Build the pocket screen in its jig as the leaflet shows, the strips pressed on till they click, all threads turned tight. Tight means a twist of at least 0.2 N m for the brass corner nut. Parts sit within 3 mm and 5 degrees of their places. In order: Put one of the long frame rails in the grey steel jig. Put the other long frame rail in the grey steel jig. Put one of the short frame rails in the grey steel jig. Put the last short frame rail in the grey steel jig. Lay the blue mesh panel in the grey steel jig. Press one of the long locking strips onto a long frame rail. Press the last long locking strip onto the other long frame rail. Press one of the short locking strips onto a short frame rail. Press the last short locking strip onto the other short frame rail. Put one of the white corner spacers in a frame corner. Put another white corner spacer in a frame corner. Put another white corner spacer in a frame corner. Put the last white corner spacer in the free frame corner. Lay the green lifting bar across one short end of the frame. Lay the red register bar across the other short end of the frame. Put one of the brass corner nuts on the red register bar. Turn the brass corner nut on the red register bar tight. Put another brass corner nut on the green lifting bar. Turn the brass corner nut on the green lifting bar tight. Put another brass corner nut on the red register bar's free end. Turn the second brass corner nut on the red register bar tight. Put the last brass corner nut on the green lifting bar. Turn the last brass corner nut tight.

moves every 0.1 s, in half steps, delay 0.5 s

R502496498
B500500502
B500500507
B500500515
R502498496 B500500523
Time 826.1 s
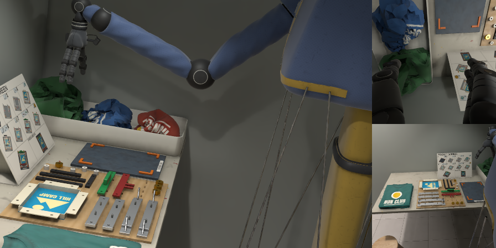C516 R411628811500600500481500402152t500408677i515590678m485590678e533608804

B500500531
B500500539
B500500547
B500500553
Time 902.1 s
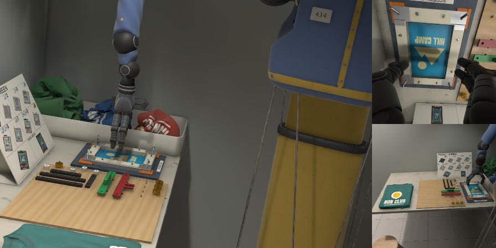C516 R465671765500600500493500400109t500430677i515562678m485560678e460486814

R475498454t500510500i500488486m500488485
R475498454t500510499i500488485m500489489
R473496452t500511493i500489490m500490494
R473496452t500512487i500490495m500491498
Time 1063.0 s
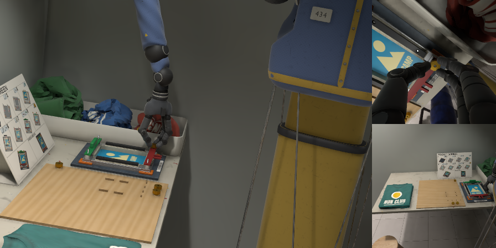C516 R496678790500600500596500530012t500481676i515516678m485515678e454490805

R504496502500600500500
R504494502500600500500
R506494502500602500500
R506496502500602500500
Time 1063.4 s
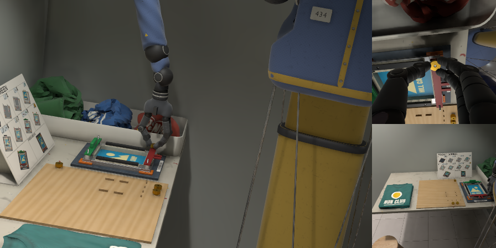C516 R496678790500600500591500459012t500482676i515516678m485515678e454490806

R506496500500602500500e505500510
R504496500500600500500
R504496500500600500500
R504496500500600500500
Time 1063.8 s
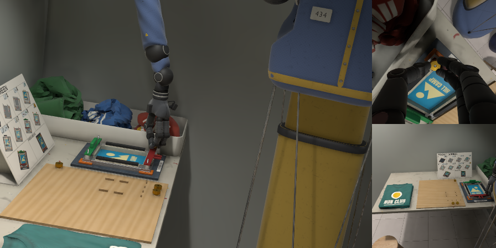C516 R496678790500600500541500409012t500482676i515516678m485516678e455490807

R504496498500602500500
R504496498500602500500
R502496498500602500500e505500510
R502496498500602500500
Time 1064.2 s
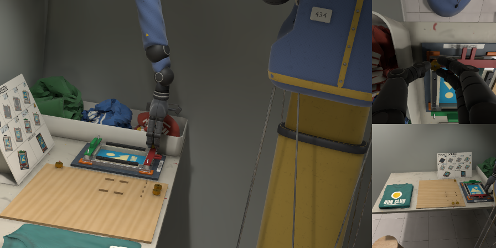C516 R497678790500600500470500405011t500482676i515516678m485516678e456490808

R502496498500596500500
R502496500500572500500i500481492m500478490
R502498500500492500500
hold
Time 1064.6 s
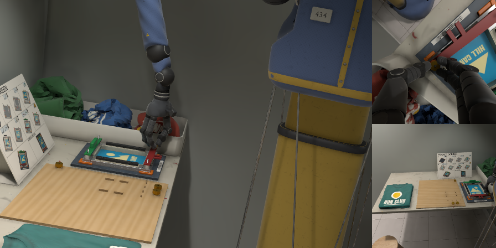C516 R498678790500600500414500449012t500482676i515515678m485516678e456491809

hold
hold
hold
Rt500521490i500483493m500481492
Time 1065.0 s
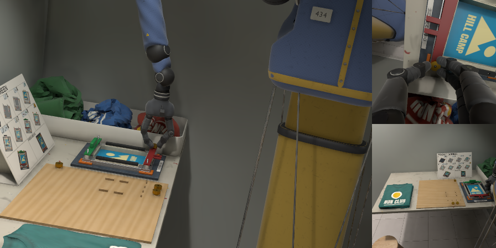C516 R498678790500600500401500485012t500482676i515515678m485517678e456491809

R502496500t500509496i500493497m500492497
Rt500499500i500501500m500501500
R502494500t500498500i500502500m500502500
R502478498500498500500t500497500i500503500m500503500
R503462492500492500500t500497500i500503500m500503500
R505460478500474500500t500495500i500507500m500505500
R507470461500454500500t500497500i500505500m500503500
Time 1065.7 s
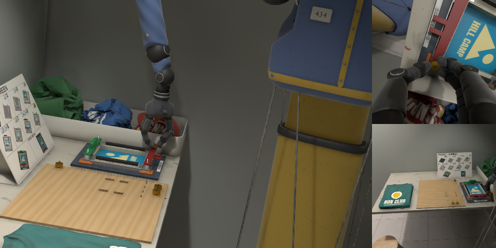C516 R498678790500600500402500478013t500481676i515517679m485517678e456491809

R506482441500434502500t500494500i500508500m500507500e498500498
R507488429500420500500t500495500e496512496
R509494421500412500500e491524493
R511496419500408500500
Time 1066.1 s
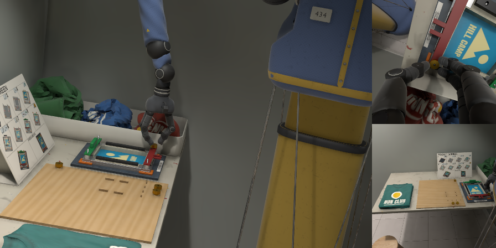C516 R498673788500600500405500470021t500477677i515520679m485521678e458485811

R511498419500406500500i500500499
R511498419500406500500
R511498417500406500500
R511498417500406502500
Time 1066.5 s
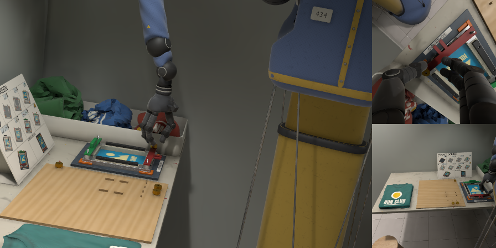C516 R499670774500600500434500425034t500471677i515528679m485528678e457487810

R509498419500406502500
R509498419500406502500
R511498419502408500500
R511498421502408500500
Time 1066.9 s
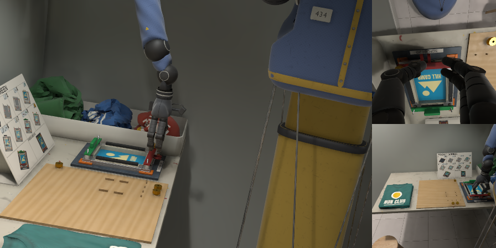C516 R501670757500600499496500400035t500471677i515528678m485528678e454494806

R511500421500408500500
R511504419500406502500
R511510421500408502500
R511516425500414500500
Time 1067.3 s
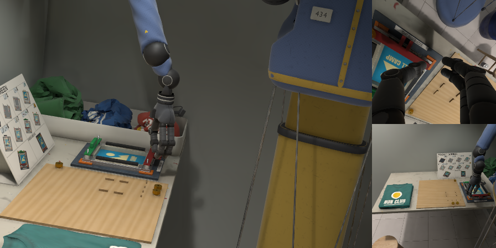C516 R502670741500600500560500420035t500471677i515528678m485528678e450505800

R510524435500426500500
R509532447500438502500
R506538468500460502500e494540466
R505534486500480502500e494522476
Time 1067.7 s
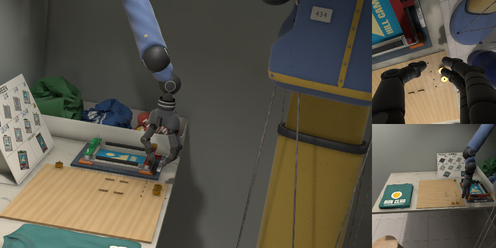C516 R504671724500600500597500475035t500471677i515528678m485528678e447518791

R502520496e497508490
Re500502502
hold
hold
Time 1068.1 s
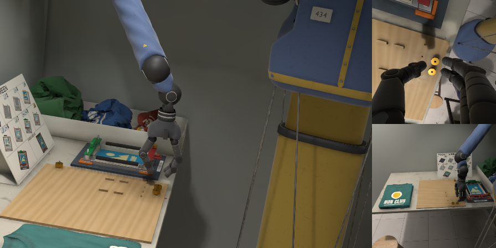C516 R505678713500600500598500519035t500471677i515528678m485528678e446530782

hold
hold
R506512502
R508528501
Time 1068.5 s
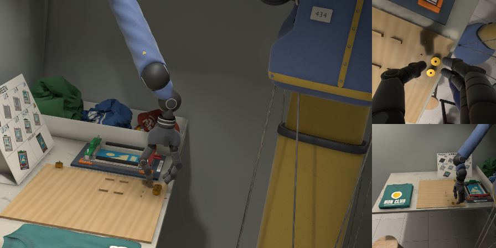C516 R505681712500600500598500522035t500471677i515528678m485528678e445532780

R506534502
R504530500
R502518502
R502504502
hold
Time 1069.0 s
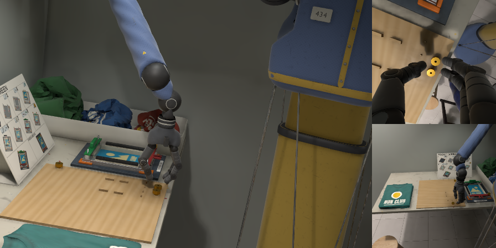C516 R505683712500600500598500522035t500471677i515528678m485528678e445534779

Rt500504500i500497500m500495500
R504498500500500498500t500505500i500496500m500494500
Rt500505500i500496500
Rt500505500i500496500m500494499
